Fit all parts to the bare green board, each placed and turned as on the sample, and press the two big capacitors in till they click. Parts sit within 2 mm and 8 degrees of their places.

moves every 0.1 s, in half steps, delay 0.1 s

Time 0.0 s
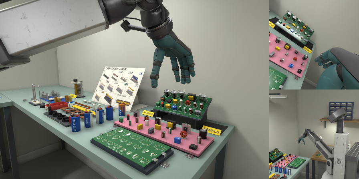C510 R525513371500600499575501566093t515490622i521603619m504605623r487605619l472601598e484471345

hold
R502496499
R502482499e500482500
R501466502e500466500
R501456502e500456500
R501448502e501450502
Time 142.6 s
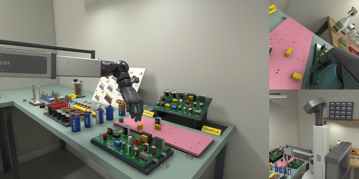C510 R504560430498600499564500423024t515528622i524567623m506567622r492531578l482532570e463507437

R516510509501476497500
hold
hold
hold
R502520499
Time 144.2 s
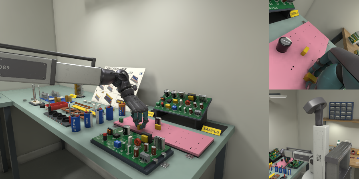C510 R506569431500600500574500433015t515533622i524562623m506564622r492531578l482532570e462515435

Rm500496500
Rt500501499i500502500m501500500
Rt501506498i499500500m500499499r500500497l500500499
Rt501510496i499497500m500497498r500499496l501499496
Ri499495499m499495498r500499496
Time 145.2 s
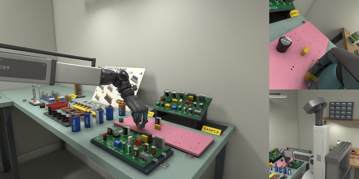C510 R506570431500600499574500433008t515537621i524560622m506560622r492529571l484531562e462515435

Rr500499496
Rr500499496l500500498
R502496499r500500496l500501498
R502482499
R502460499500498500500
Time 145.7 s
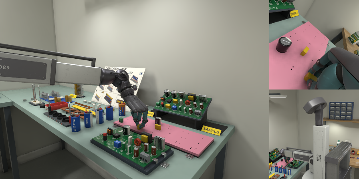C510 R506567431499600499574500433008t515537621i523560622m506560622r492528566l483531557e462514435

R499436498500496500500r500500497
R493438486500478500500
R484462467500452500500
R477484453500434500500
R473494448500426500500
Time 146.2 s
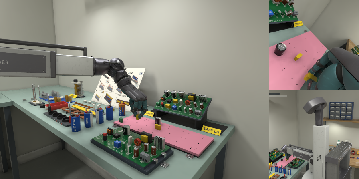C510 R502556423499600499595501467008t515537621i523560622m506560622r492528564l483531557e454503422

R473500448502424499500
R475502447502424499500
R475500447499424498500
R475500447499424498500
R475500447500424500500
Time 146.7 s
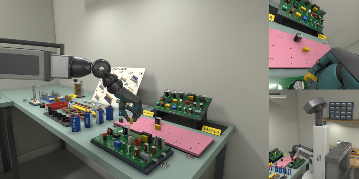C510 R495556410500600499595500532008t515537621i523560622m506560622r492528564l483531557e446503393

R475500447501424502500
R478510457501436502500
R486530473501456502500
R495534485501476502500t501510497i499494499m500495499
hold
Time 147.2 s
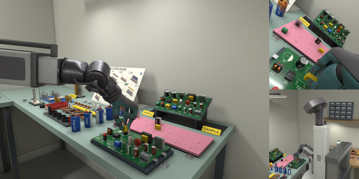C510 R490560400500600500568500574008t515537621i523559622m506560622r492528564l483531557e450507377

R500504500
hold
hold
hold
R501518502501502497500
R501534502504504494500
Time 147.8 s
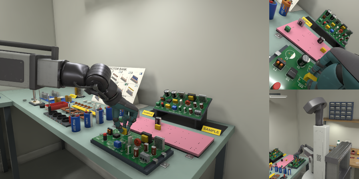C510 R490561400500600500568500574008t515536622i523559622m506560623r492528564l483531557e449509376

R501532502
R501520502
hold
hold
hold
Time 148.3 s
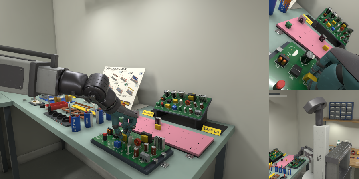C510 R490567401502600502569497573008t515536622i523559622m506560623r492528564l483531557e448513376

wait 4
R501504502t501505498i500498499m500498499r500500499
R501506502t499500500i499500500m499500500r500500501
Rt500499500i500501500m500501500r499500500
R503502501r500500499
Rt500499500i500501500m500501500r500500499
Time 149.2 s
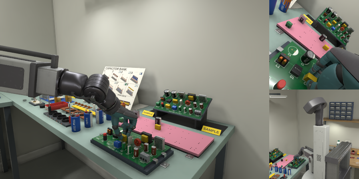C510 R490568401502600502569497573011t515535622i523560622m506561623r492528565l483531557e448514376

Ri500501500m500502500
Rt500495500i500504501m500505500
Rt500496500m500503500
Ri500503500m500502500r500500503l500500505
R501496502r499502506l499500506
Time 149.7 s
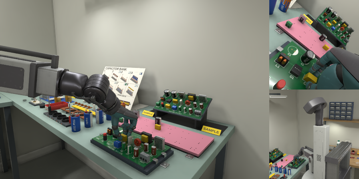C510 R490568401502600502569497573019t514531622i523564623m506565623r492528567l483531559e448514376

R503470503t501496500i500504500m500504500r499502507l500499508
R508446510t501493500i501507500m500507500r499501504l500501506
R531452538t500490500i501510500m500509500r500501503l500502505
R559470568r500501503l500502504
R574486588499498503500t500496500r500501503
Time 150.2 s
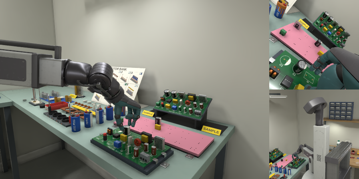C510 R499557411502600501568498573039t515521622i524575623m506574623r492531575l482532567e455506383

R578496593r500501503
R580500592500498500500l500500502
R578502593500498500500
R579502595
R577502591501498502500l500500501
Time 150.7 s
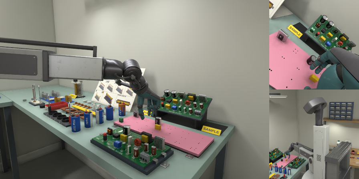C510 R518557434500600500567500574040t515520622i524575623m506575623r492532578l482532569e478505405

R563506575l500500501
R547510553500500500500
R523508530
R508504510
hold
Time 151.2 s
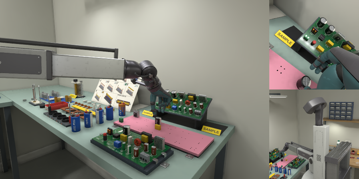C510 R529559447499600500567501574040t515520622i524575623m506575623r492532578l482532570e490506416

hold
hold
hold
R501520497
R503538497
R503540497
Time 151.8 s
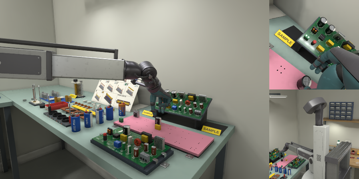C510 R529563446499600500567500574040t515520622i524575623m506575623r492532578l482532570e490510416

R500532500
R500516500
R500506500
hold
Rt500502500i500495500m500498500
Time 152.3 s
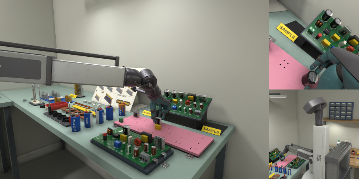C510 R529568446499600500567500574040t515520622i524575623m506575623r492532578l482532570e490514415

Rt500505500i500492500m500495500
Ri500493500
Rt500504500m501495500
Rt500504500m501496500
Rt500499500i500497500m501500500
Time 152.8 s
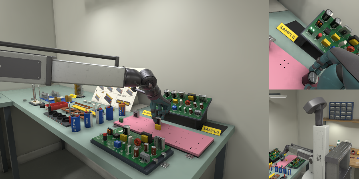C510 R529568446499600500567500574028t515525622i524568623m506569623r492532578l482532570e490514415

Rt500504499i499494499m500498499r500499499l501500500
Rt501509497i499492498m499496498r500499496l501499497
Rt501508498i499493499m499496499l502499496
Rt501506499i499495499m500498500r500499496
R500502500t501506499i499494499r500499496l502500496
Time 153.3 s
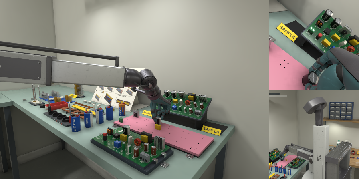C510 R529568446499600500567500574024t515527621i524566623m506567622r492531575l483531567e490514415

Rm500498499r500499496l501499496
Rr500499496l501499496
Rr500499496l501500497
Rt501507498m500497499r500499496l501500498
Rt501510497i499492498m500496499r500499496l500500498
R502488499r500499496l500500498
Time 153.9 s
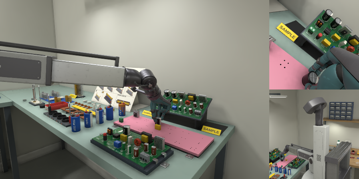C510 R529568446499600500567500574024t515527621i524566623m506567622r492529569l484530560e490514415

R497474499t501509498r500500496
R480460490t501507498i499493499m500497499l500501499
R458456479
R431470463r499501498
R409490454t501509498l501500500
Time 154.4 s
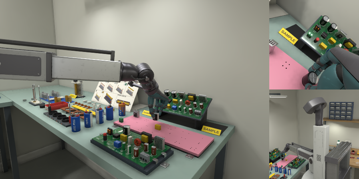C510 R522559442500600500567500574024t515526622i524565623m506566622r492529565l483531557e480506411

R401498450
R401500450t501511498r500500498
R401502449t502512497i499493499m500496499
R405502449498500501500
R419502459
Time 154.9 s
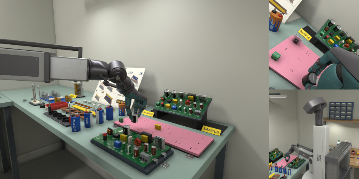C510 R492558427500600500567500574023t514527622i524564623m507566622r492529564l483531557e452506398

R440502469
R469502484
R492500496t502510497m500497499
Rt502509498i499494499
Ri499495499m500498500
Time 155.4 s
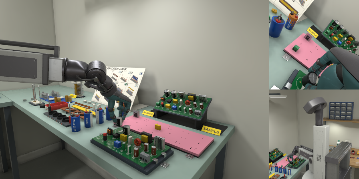C510 R484558422500600500567500574023t514526622i524564623m507566622r492529564l483531557e444505394

R501504502
R501518504499504504500
R503532503500510506500
R503530503
R501520502501502502500
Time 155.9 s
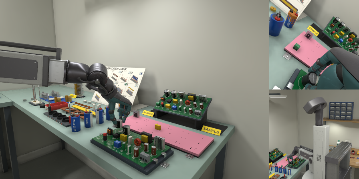C510 R484563423497600500570502571024t514526622i524564623m507566623r492529564l483531557e445509395

hold
R502504499
Rt503511497i498494499m499497499
Rt503512496i498493498m499496498
Rt503516495i498491498m500494498l501500501
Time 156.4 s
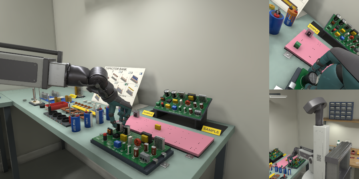C510 R484564423497600500570502571023t515527622i524565623m506566622r492529564l483531557e445510395

R503508501t504525490i498484496m500489495r500500499l501500502
R503510501t505532486i497480494m499485493
R501514502l500500501
R501516502t505532486i497480494m499485494
R502518499i497480494
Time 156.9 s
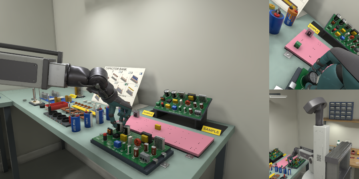C510 R484565423497600500570502571021t515528621i524564623m505565622r492529564l483531557e445511395

R502522499l501500500
R502524499
R503526501
hold
hold
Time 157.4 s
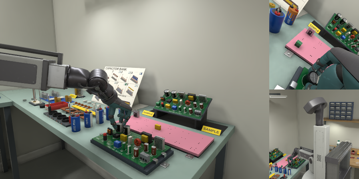C510 R484566423497600501570502571021t515528621i524563623m505564622r492529564l483531557e445512395

R503514501
R502510499
R502504499
R503500501
R503498501
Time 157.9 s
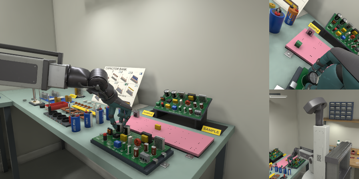C510 R484566423496600500570502571021t515527621i524563623m505564622r492529564l483531557e445511395

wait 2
R502502499
R502506499t503526490i498486496m500489495
R503506501t501509498i499495499m500496499
R503506501t500499500i499500500m500501500r500500499
Ri500501500r500500501
Rt500499500m500501500r499500500
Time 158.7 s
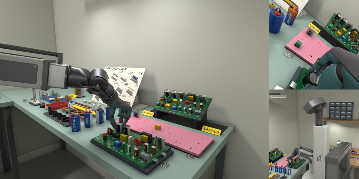C510 R484566423497600500570502571025t515525622i524565623m505566622r493529565l483531557e445511395

Ri500501500m500501500r500500499
Rt500498500i500503500m500503500r500500499
Rt500495499i499509499m500507500r500500503l500500502
Rt500495500i499508500r499501507l500500508
Rt500498501i500505500m501504501r499501505l500500506
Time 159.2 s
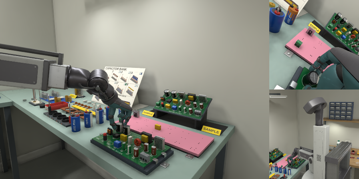C510 R484567423497600500570502571036t514521621i524573623m505572622r492529568l483530560e445512395

Ri500501500r499500503l499502507
Rr500501503l500501506
Rr500501503l500501506
Rr500501503
Rr500501503
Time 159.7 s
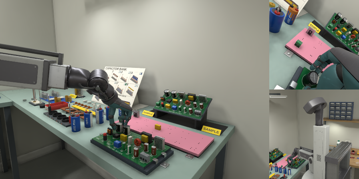C510 R484567423497600500570502571038t514521622i524574623m506573623r492531576l482531569e445512395

R500496500t501503499i500499500m500498499r500501503l500501503
R501474502t501507499i500496500m500494499
R502454512t500506500m500495500
R501460549499498498500t500504500i500496500
R501478585499496498500t500503499i500499500m500499500l501500500
R499492604501494497500t501513496i499493499m500493498r500499497l501500498
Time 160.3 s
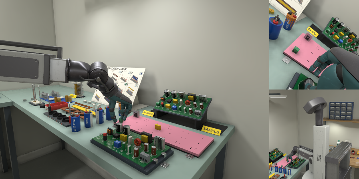C510 R484559430497600500570502572026t515527622i524569623m506568623r492532578l481532571e445505403

R499500604501494497500t500500501i500498500m500499500r499500500l501500500
R498512584501496497500t501506499i500497500m500496499r500499499l501500499
R499522558501498497500t499494502i501502501m500503501r500500501l500501501
R501518527
hold
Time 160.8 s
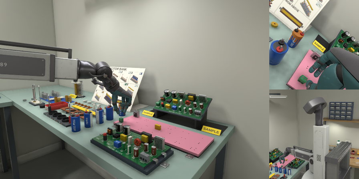C510 R483561452500600499567501574019t515532621i524567623m506565622r492531578l482532570e446508419

R500500500
Rt500499500
R501504502
R503520501
R502536499
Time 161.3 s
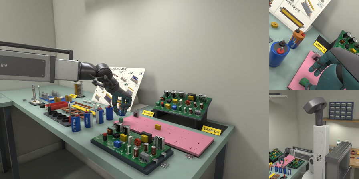C510 R483563452500600500567500574024t515528622i524567623m506567623r492531578l482533570e446509419

R502540499
R502532499
R502518499
hold
hold
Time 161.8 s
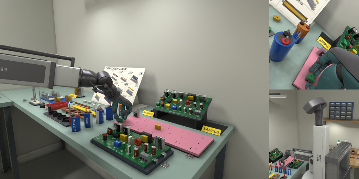C510 R484570452500600500567500574024t515528622i524567623m506567623r492531578l482533570e446515418

Rt500504500i500494499m500497500
Rt500505500i500492499m500495500
Rt500505500
Rt500505500m500495500
Rt500502499i499501500m500499500
Rt501507498i499498500m500496499r500499497l501499499
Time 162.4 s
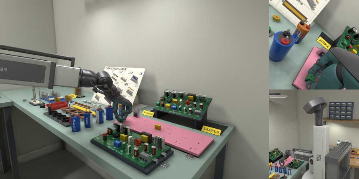C510 R484570452500600500567500574012t515534622i524560622m506561623r492531578l482533570e446515418

Rt501511496i499495499m500495498r500499496l501499496
Rt501511496i499494498r500499496l502499496
Ri499494499m500494498r500499496l502500496
R501504502r500499496l502500496
Rr500499496l501499496
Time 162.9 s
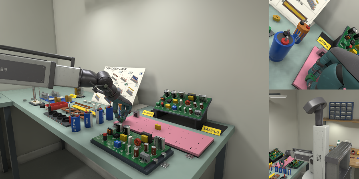C510 R484570452500600500567500574009t515536621i523560622m506560623r492530574l483532565e446515419

Rr500499496l501499496
Rr500499496l500499496
Rr500499496
Rr500499496l500500498
R502492499r500500496l500501498
R502476499
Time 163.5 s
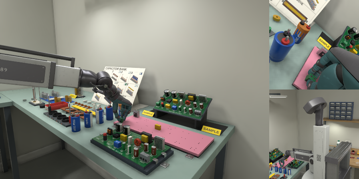C510 R483569452500600500567500574009t515536621i523559622m506560623r492528567l483531558e446514419

R502452493
R500430481r500500497
R499436451
R499466409
R497490393
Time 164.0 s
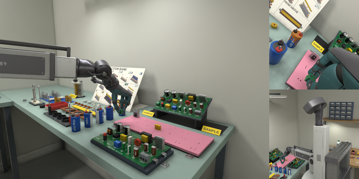C510 R483556444500600500567500574009t515536621i523559622m506560623r492528564l483531557e444503409

R497500403
R500502434
R501502472
hold
hold
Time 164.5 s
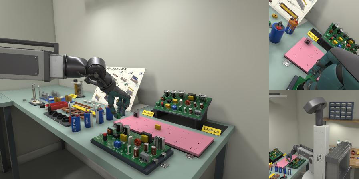C510 R482555426500600501567500574009t515536621i523559622m506560623r492528564l483531557e443503396

hold
B496499500
B484497500
B469495500
B457493500
